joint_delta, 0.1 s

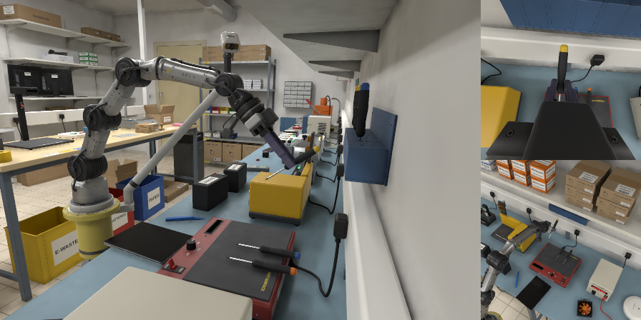R joints -42 28 10 64 2 36 -3, 498 452 248, 49 47 -74, 69 -73 0, 16. Camera 1025 59 408, -87 43 -24, 44 90 2

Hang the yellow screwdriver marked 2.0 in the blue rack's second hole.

R491464510521491416520485
